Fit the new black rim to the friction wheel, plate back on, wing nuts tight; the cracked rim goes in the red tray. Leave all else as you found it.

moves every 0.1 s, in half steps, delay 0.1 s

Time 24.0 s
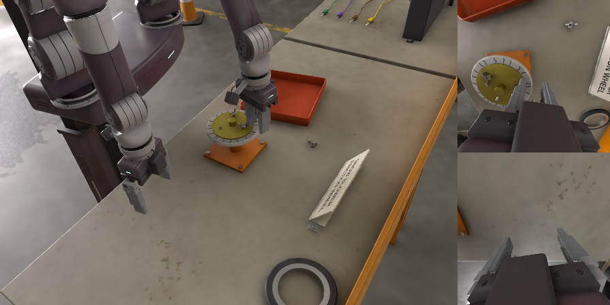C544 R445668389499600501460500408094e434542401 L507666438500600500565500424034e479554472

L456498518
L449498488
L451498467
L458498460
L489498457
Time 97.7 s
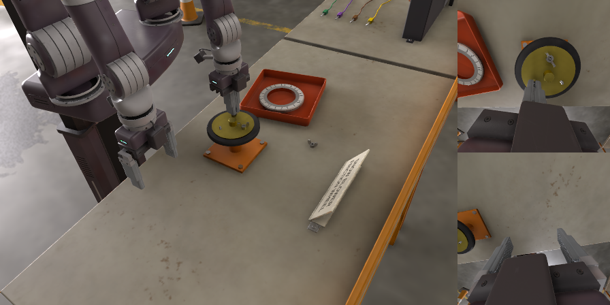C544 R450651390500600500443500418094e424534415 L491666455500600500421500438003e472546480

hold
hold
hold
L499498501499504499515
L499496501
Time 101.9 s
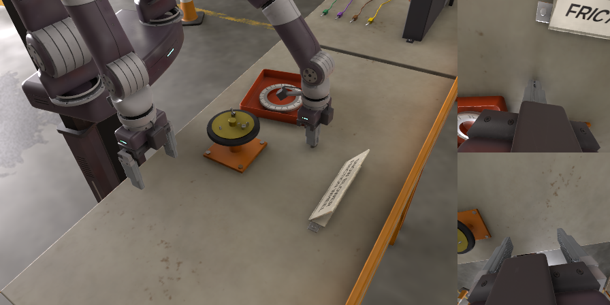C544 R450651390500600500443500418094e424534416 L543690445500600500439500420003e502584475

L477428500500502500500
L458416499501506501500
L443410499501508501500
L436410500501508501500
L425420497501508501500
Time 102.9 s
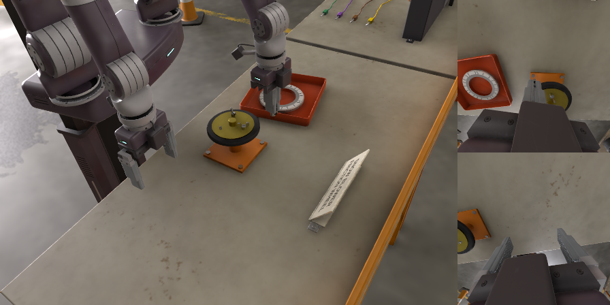C544 R449651390500600500443500418094e424534415 L513658444501600500431500427003e481549478

L388500497501508501500
L391500497499508501500
L411502497499508501500
L438504499
L466502499500502503500
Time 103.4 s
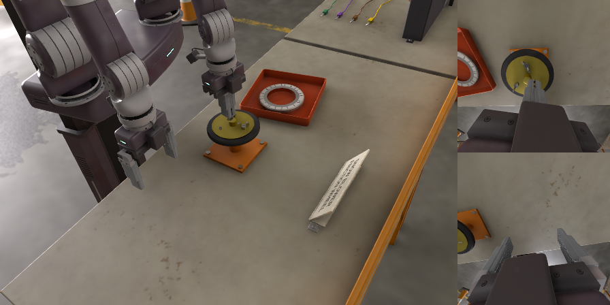C544 R449651390500600500443500418094e424534415 L487658442501600500426501433003e466544477

hold
L497500503
hold
hold
hold
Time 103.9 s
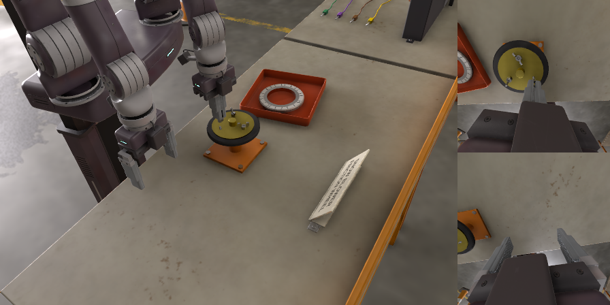C544 R450651390500600500443500418094e424534415 L482659442500600500426500433003e464543476

L497512503
L496524504
L497526506
L499522504
L499518504
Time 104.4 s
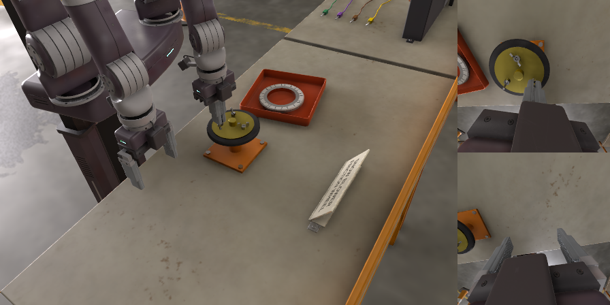C544 R450651390500600500443500418094e424534415 L482663442500600500426500433003e465546475

L499514501
L499510501
L500506500500506500500
L500506500500534500500
L500506500500558500500
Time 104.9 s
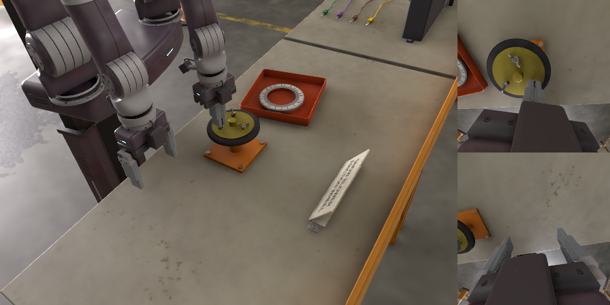C544 R449651391500600500443500418094e424534415 L482665442500600500423500436003e466547473

L500506500499546499500
L500506500499520499500
hold
hold
L500504500500500500521
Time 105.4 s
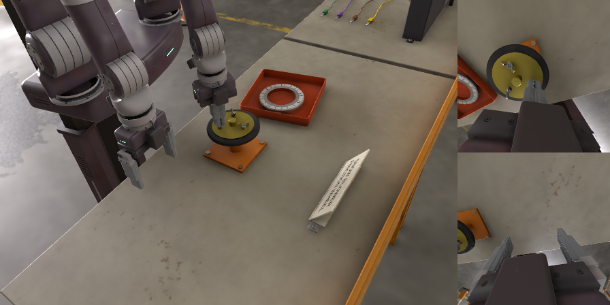C544 R449651390500600500443500418094e424534415 L482665442500600500409500458003e466547473

hold
L500500500
L499492501499500499510
L494478503
L486468500
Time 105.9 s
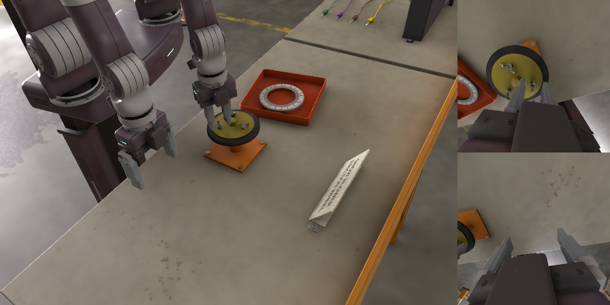C544 R450651390500600500443500418094e424534415 L482665442500600500409500458034e466547473

L463478488
L445496478
L458514482
L480526497
L490522524
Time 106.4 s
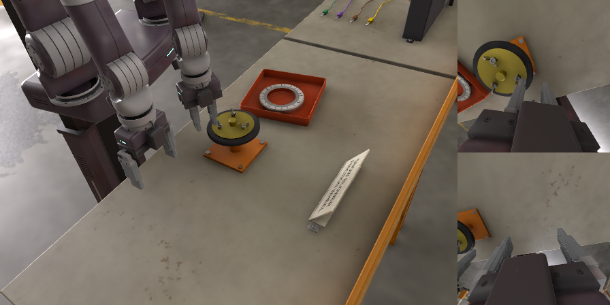C544 R449651390500600500443500418094e424534415 L473664438501600500409501458034e460546472

L489508544
L512498544499500501500
L536498532
L542500498
L536500468
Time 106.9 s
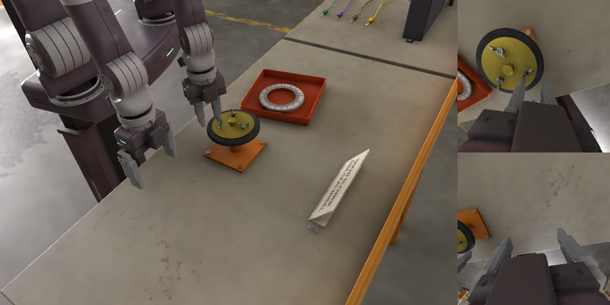C544 R449651390500600500443500418094e424534415 L477666446500600500409500458034e462546475

L528500448
L519498442
L488500456
L461498474
L453498506
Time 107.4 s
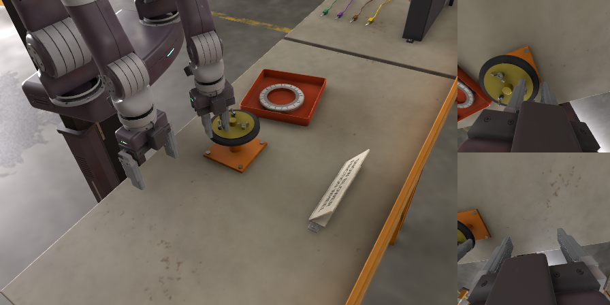C544 R450651390500600500443500418094e424534415 L479666434500600501409500458034e464550470

L461498538
L472500555
L482500559
L512498547
L538500530
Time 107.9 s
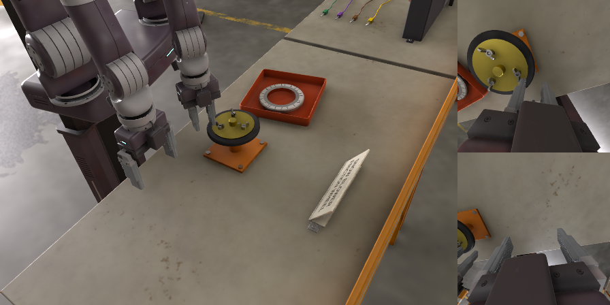C544 R449651390500600500443500418094e424534415 L472666444500600500409500458033e460546473

L542500498
L536500468
L528498451
L519498445
L488500456
